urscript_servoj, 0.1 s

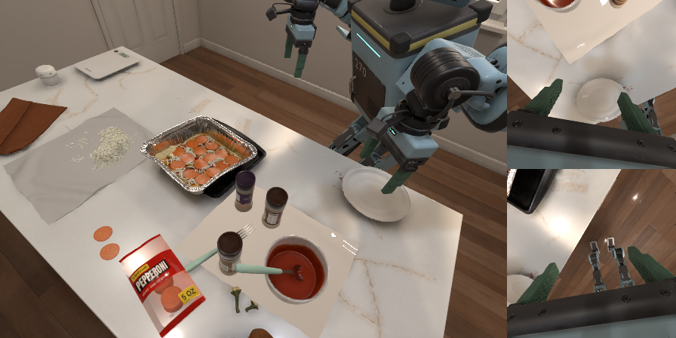R joints 135 3 -85 84 -69 98 -97, 427 55 229, 0 0 -100, 0 -100 0, 110. L joints 35 116 -2 109 116 -90 17, 362 493 221, 3 2 -100, 1 -100 -2, 88. Torso joints 435. Camera 705 781 611, -16 -62 -76, -98 17 7
servoj([2.3544, 0.0603, -1.4857, 1.4729, -1.2065, 1.7074, -1.6880]) # right
rq_move(0) # right
servoj([0.6184, 2.0259, -0.0368, 1.9092, 2.0284, -1.5657, 0.2955]) # left
rq_move(51) # left
set_torso([0.435])

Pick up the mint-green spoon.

servoj([2.3548, 0.0614, -1.4851, 1.4757, -1.2062, 1.7070, -1.6866]) # right
servoj([0.3915, 2.0474, 0.1014, 1.7689, 1.9770, -1.4718, 0.2528]) # left
rq_move(79) # left
